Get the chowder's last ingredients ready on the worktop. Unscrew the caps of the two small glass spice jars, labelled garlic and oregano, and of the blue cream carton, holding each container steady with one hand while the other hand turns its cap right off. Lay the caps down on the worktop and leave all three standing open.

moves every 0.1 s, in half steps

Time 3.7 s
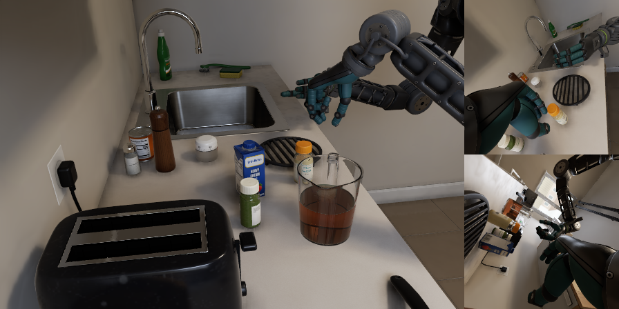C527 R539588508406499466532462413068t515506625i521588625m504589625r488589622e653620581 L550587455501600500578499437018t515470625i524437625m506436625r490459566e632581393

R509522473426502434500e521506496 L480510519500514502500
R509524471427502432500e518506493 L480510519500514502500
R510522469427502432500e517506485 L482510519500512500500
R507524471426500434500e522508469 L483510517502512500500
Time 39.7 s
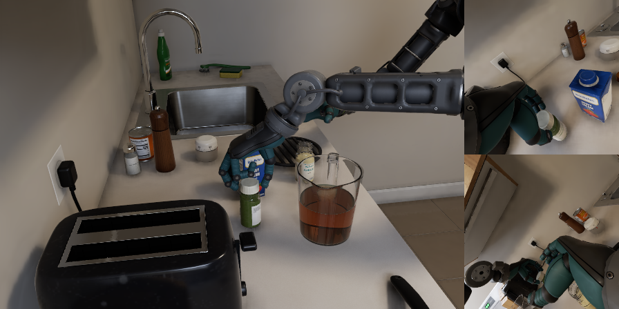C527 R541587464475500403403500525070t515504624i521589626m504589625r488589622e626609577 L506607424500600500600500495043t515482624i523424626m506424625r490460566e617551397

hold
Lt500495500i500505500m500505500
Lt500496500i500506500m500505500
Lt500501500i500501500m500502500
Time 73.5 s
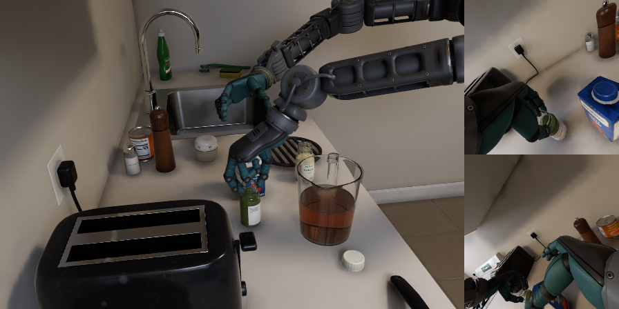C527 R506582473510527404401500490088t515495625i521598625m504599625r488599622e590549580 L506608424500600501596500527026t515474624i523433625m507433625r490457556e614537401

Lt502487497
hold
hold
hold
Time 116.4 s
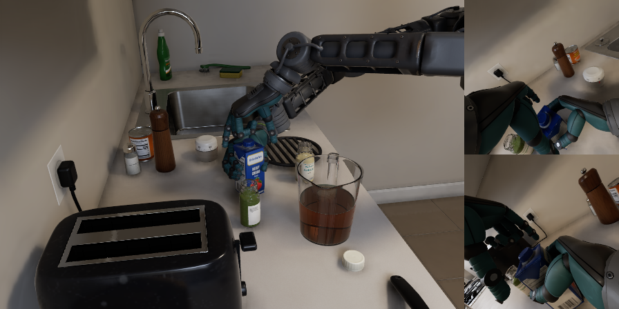C527 R506612453512527405401500488041t514511624i523566625m505569624r489573621e591577558 L507599456500600500600500509063t515507624i515401625m506456574r490460566e610544412

Rt500499500i500501500m500501500r500501500 L500500498500536500500t500485501i500516501
R501514506500500502500t499497500i500503500m500503500r500503500 L500498500500538500500t500490500i500511500
R501506508500496502500t499496500i500504500m500504500r500505500 L500498500500538500500t500491500i500511500
R500498510500494500500t499492500i500519500m500514501r500510500 L502498500500536500500t500490500i500505500
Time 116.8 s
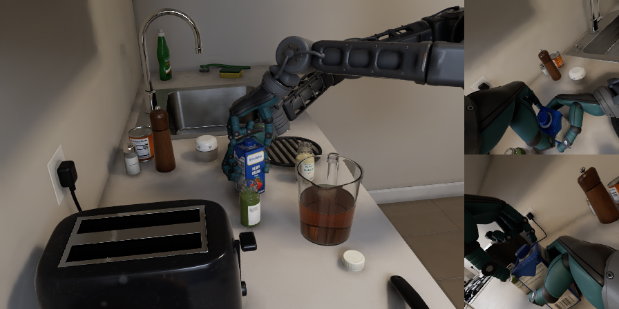C527 R506614454513528405401499486051t514506624i523571625m505574624r489577621e592579557 L507599456500600500598500483038t515491625i515418626m506456574r490460566e611547408

R499492508500494500500t500493500i499521499m499516501r499511500 L500498500502536500500t500496500i500505500e501514492
R499492506500494500500t501498500i498514499m499510500r499507500 L498498500502538500500t500498500
R499492506500494500500t501505500i499502500m499502500 L498500498500538500500t500498500
R499492506500494500500t501507500 L500498498500536500500
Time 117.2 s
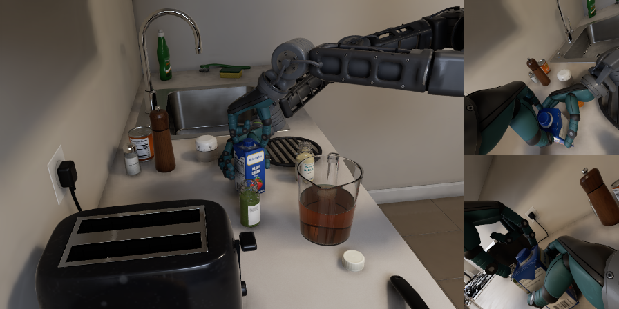C527 R506612456517528405402499482067t515505624i521587625m504586625r488586621e591577557 L507598456500600500591500458033t515487625i515421626m506456574r490460566e611551408

R499494506500494500500i500497501 L500498500500536500500i500504499
R499494504500494500500 L500498500500538502500t500493499i500510499m500500498r500499498
R499494504500494500500r500500501 L500500500500538502500t500499499i500499500m501500500r500499500
R499494504500494500500t500502501 L498498498500534500500m500500501r500500501
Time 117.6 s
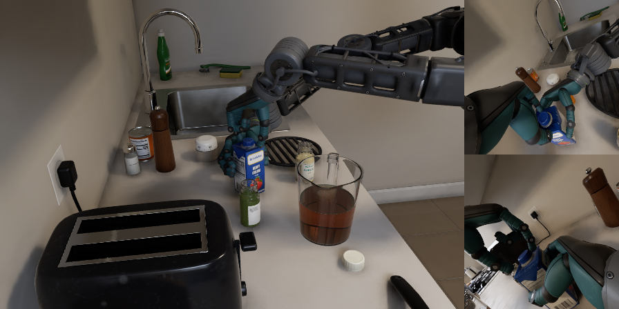C527 R506611456521528406402499478063t515507624i521585626m504585625r488586622e591576556 L507598456500600500577500436027t515483624i515425625m506456573r490459565e609555410

R499496506 L498500498500522500500
R499494506500496502500t500502500
R499494506500496502500t500502500 L500502500500500500500
R499494504500494500500t500502500
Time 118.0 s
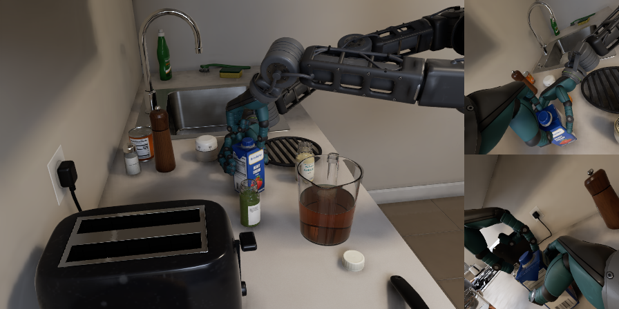C527 R506610457523528407403498475062t515508624i521585626m504585625r488586622e591576556 L507598456500600500572500431031t515485624i515421625m506456574r490460566e608556412

hold
hold
Rt501502500
hold
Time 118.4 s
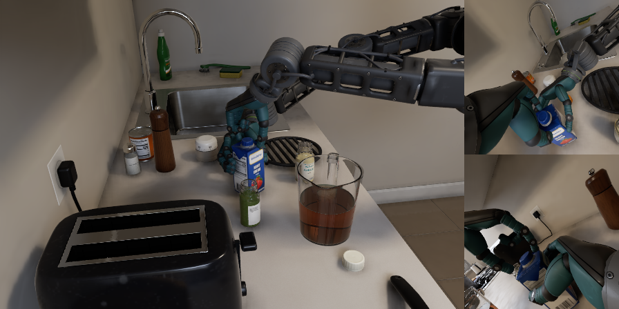C527 R506609458525528407403499474061t515509625i521585626m504585625r488586622e591575555 L507598456500600500573500431031t515485624i515421625m506456574r490460566e608556412

hold
hold
Rt500501500 L498498498
hold
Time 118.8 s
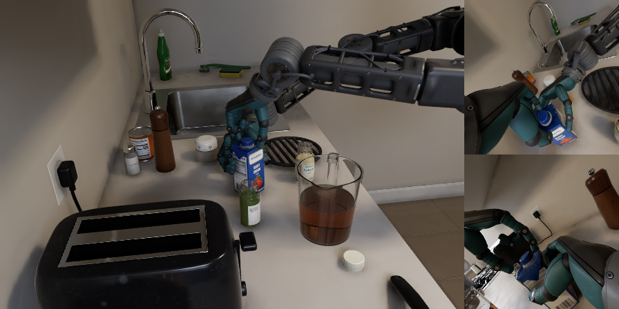C527 R506609458525528407403499474061t515509625i521585626m504585625r488586622e591575555 L507598455500600500573500431031t515485624i515421625m506456574r490460566e608556412

L498498500
Rt501500500
hold
hold
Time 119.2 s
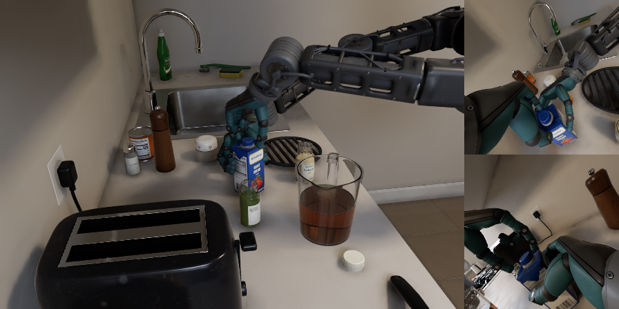C527 R506609458525528407403499474061t515509625i521585626m504585625r488586622e591575555 L507597455500600500573500431031t515485624i515421625m506456574r490460566e608556412

hold
R500498500 L500502502500484500500t500498500i500502500e508488487
R500494500t500500499 L499502504500470500500t500495500i500505500
R500492500 L499502504500462500500
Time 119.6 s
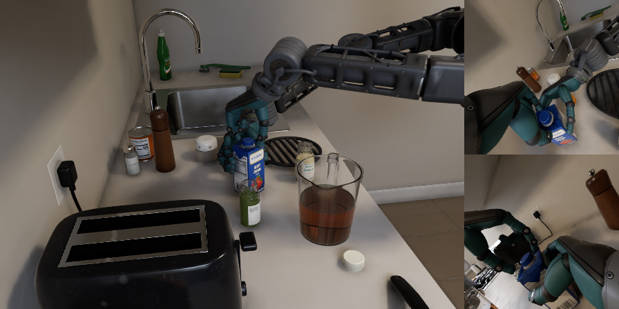C527 R506609458525528407403499474062t515508624i521585626m504585625r488586622e591575555 L507598456500600500581500442026t515482624i515424625m506456574r490460566e609554410

R498492500 L499502506500462500500t500496500i500505500
R500494500 L497504504498462500500t500497500i500505500
R500494500t500501501 L499504504498464500500t500497500i500505500
R500496500 L499502504500476500500t500497500i500505500
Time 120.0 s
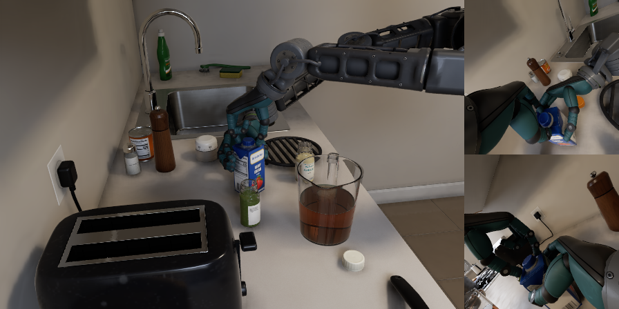C527 R506607458525528407403499474063t515507624i521585626m504585625r488586622e591574556 L506598457500600500593500464020t515478624i516430625m506456574r490460566e610550409

Rt500502501 Lt500497500i500505500
L500500498500496500500t500497500i500505500
L500500500t500497500i500505500
Lt500499500i500503499
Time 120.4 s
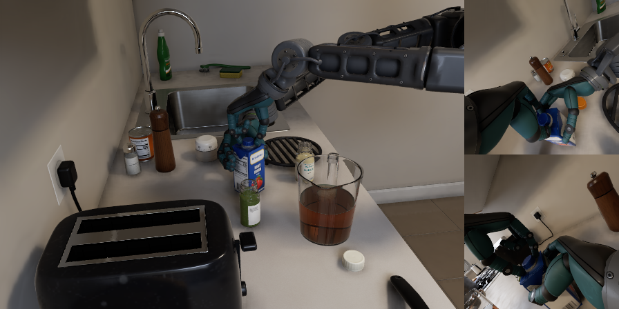C527 R506607458525528407403499474062t515508625i521585626m504585625r488586622e591574556 L506598457500600500594500467014t515475624i516434626m506456574r490460566e611550409

Lt501488498i502513496m500500498r500500498
Rt500502500 Lt502476492i504525490m500500497r500500497
Lt503467487i505532485m500500497
Lm500500497r500500497
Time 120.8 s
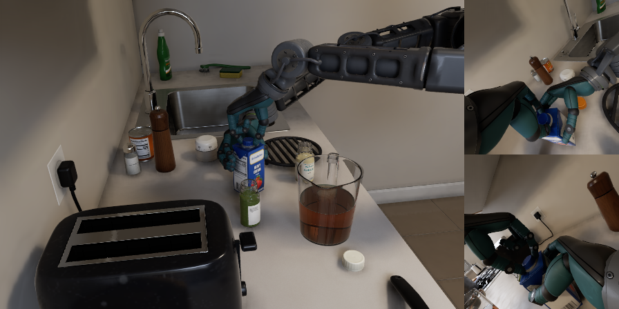C527 R506607458525528407403499474062t515508625i521585626m504585625r488586622e591574556 L506599457500600500594500467010t515471624i517437625m506456571r490460563e611550409

Rt500503500 L500498500500504500500t504468487i505534484m500500497r500500497
L500498500500516500500m500500497r500500497
L500498498500526500500m500500497r500500497
Rt500502499 L500498500500532500500
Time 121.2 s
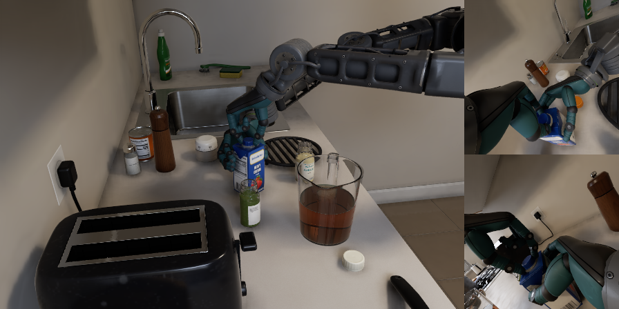C527 R506607457525528407403499474062t515508625i521585626m504585625r488586622e591574556 L506599457500600500590500455010t517472624i515437625m506456568r490460560e610551409

L500498500500534500500t502467486m500500497r500499497
L500500500500534500500e491508515
L500498500500534500500m500500497
Rt499503500 L500498500500534500500r500499499
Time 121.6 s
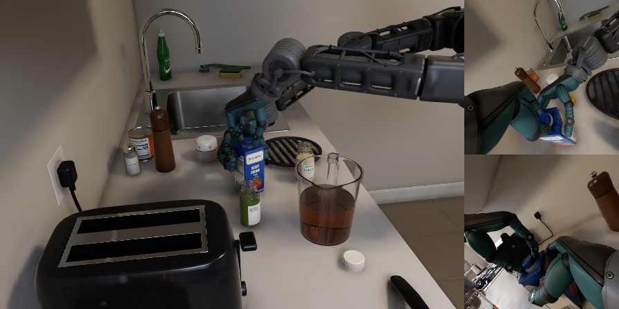C527 R506607457525528407403499474062t515508624i521585626m504585625r488586622e591574556 L506599457500600500576500435010t517472624i515437625m506456564r490459557e609554411

L500500500500530500500
L500498500500518500500m500499499r499499499
Rt500500501
Rt500499501
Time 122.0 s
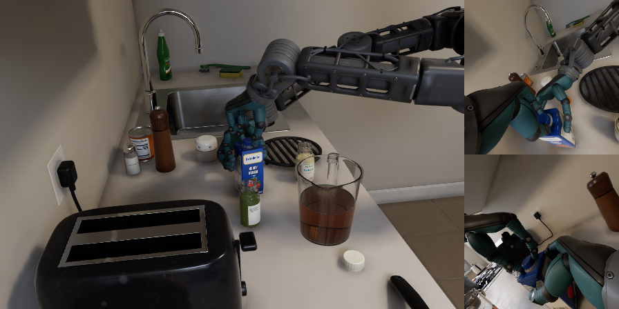C527 R506607458525528407403499474061t515509624i521585626m504585625r488586622e591574556 L506599457500600500569500427010t516472624i515437625m506455563r489458556e607556415

hold
hold
hold
hold
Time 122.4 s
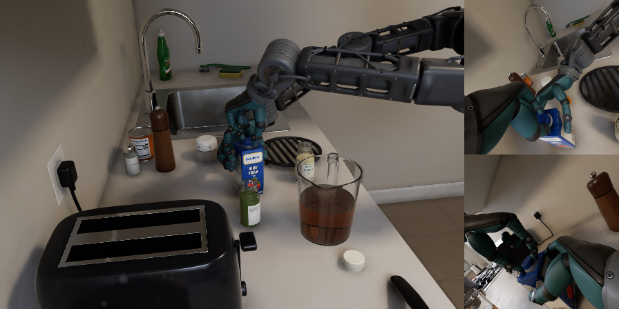C527 R506607458525528407403499474061t514509625i521585626m504585625r488586622e591574556 L506599457500600500569500427010t516472624i515437625m506455563r489458556e607556415

L500496500
hold
hold
Ri500499500m500498501r500498500
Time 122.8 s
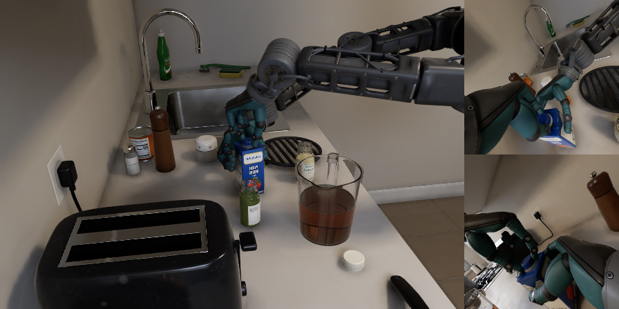C527 R506607458525528407403499474061t514509625i521585626m504585625r488586622e591574556 L507598457500600500569500427010t516472624i515437625m506455563r489458556e607556415

Rt501503500i500497500m500495501r500495500
R500498500500500502500m500495500
Rt500504500i500496500m500495500r500495500
Rt500498500i500496500m500494500r500495500
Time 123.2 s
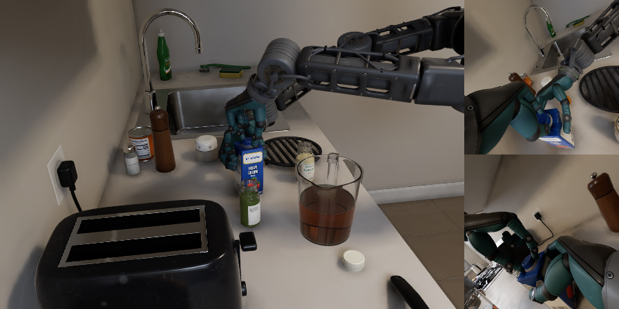C527 R506607458524528407403498474054t515511625i521581626m504580626r488580622e591574556 L507598457500600500569500428010t515472624i515437625m506455563r489458556e607556415

Ri500495500r500495500
Ri500494500m500500499r500495500
Ri500494500r500494500
R500502500t500499500i500493500m500502500r500494500
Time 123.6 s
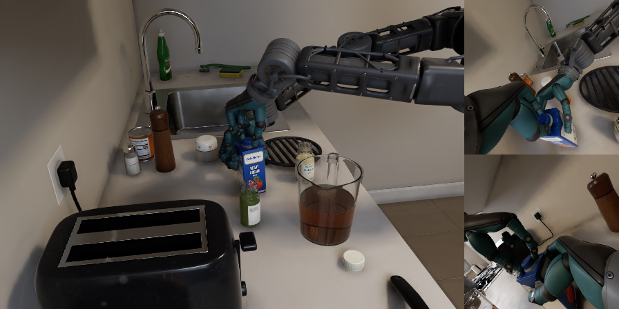C527 R506607458524528407403498474054t515507625i521575626m504578625r488574622e591574556 L507598457500600500569500427010t516472624i515437625m506455563r489458556e607556415

R500504500t501513499i499493498m500495499r500498499 L498498500
R500508500t501529496i499487497m500490499r500496499
R500510500t502541491i499481494m501488497r500495499
R500512500t501538492i500480495r500495499
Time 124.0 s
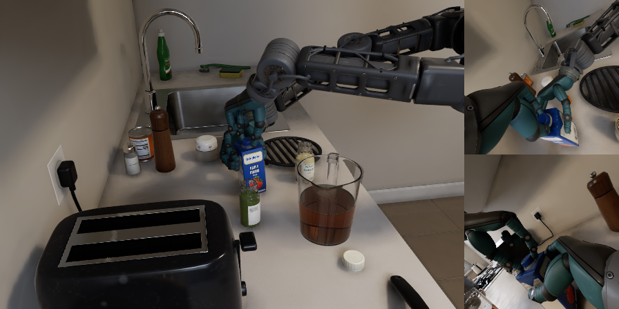C527 R506608458525528407404498474048t517511625i521574625m504574625r488573622e591575556 L506598457500600500569500428010t515471624i515437625m506455563r489458556e607556415

Rt500539490i499476494m500489497r500495499
R500510500502500500500i499477494
hold
Rt498539490m500490498
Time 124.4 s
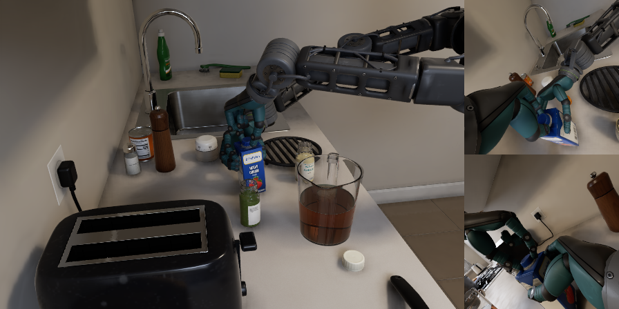C527 R506608458525528407404497474047t518511625i521573625m504572624r488572621e591575555 L506598457500600500569500428010t514471624i515437625m506455563r489458556e607556415

L502498500500494500500
L504498503500470498500
R502512498 L503498505498442498500
L503500505498426500500
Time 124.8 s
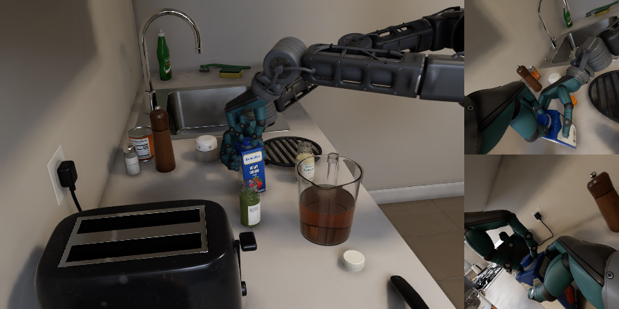C527 R506608458525528407404497474047t518511625i521573625m504572625r488572621e591575555 L506598457501600499585499448010t509471623i515437625m506455563r489458556e609554411

R502510498 L503500507500422500500e512452488
Rt497539490 L501500506500422500500t512468487r500499500
L499500504500422500500
R502510500 L497500504498422500500t519468487i505531484
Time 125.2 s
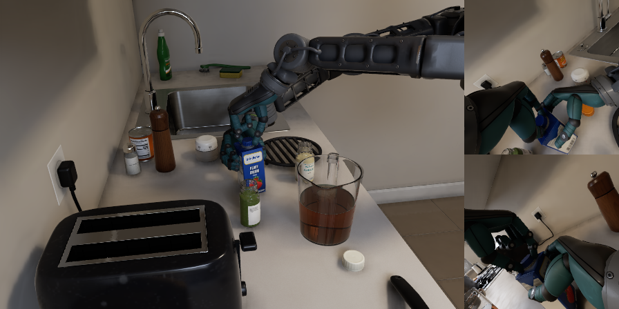C527 R506608458525528407404497473047t517511625i521573625m504573625r488572622e591575555 L506598458500600500600500499007t501470622i517440625m506455563r489457556e610545412

R502510500 L497500504498426500500t522467487e487472552
L499500504500452500500
L500498500500478500500t527467486i503527486
Lt528466486
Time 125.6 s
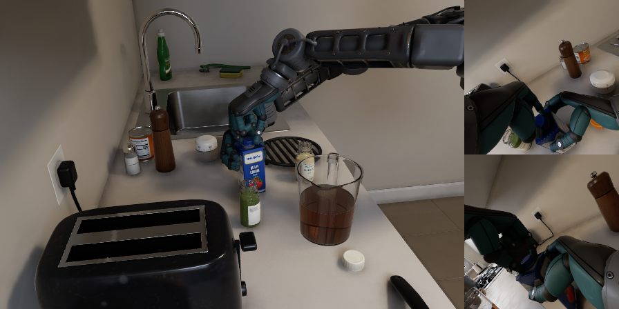C527 R506608458525528407404497473047t516510625i522573625m504572625r488572622e591575555 L506598458500600500596500527006t499470621i518442624m506455563r489457556e608542418

Lt529466485
L502498502
hold
Rt498539490i499479494r501495499
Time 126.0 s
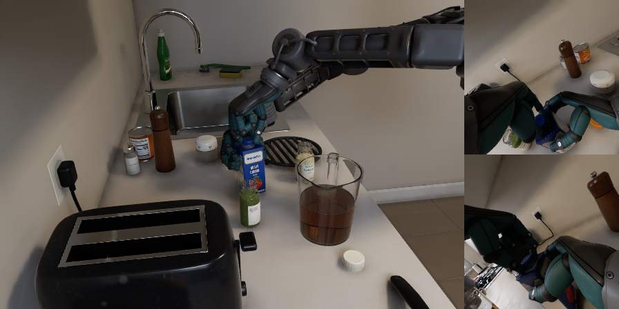C527 R506608458525528407404497473047t516510625i522573625m504573625r488572622e591575555 L506598459500600500596500526007t500470621i518442624m506455563r489457556e608542418

hold
hold
hold
hold
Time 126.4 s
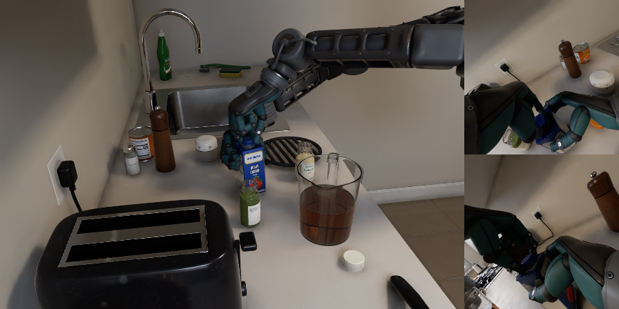C527 R506608458525528407404498473047t515510624i522573625m504573625r488572622e591575555 L506598459500600500596500526007t500470622i518442624m506455563r489457556e608542418

hold
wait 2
L500498500500486498500
L500498500500476498500
L500498500498470500500
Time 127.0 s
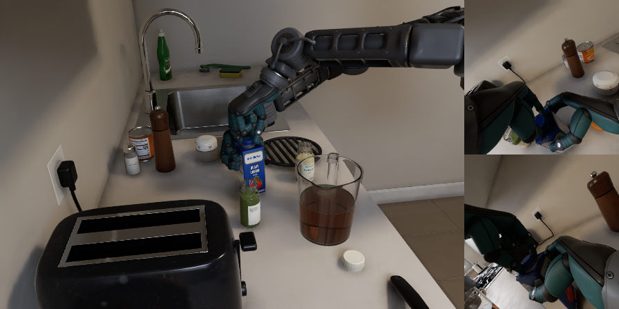C527 R506608458526528407404498473047t515510624i522573625m504573625r488573622e591575555 L506598459500600500594500533006t500470621i519442624m506455563r489457556e608542420

L500498500498468500500
L500498500500466500500
L500500500500468500500
L500500500498478500500
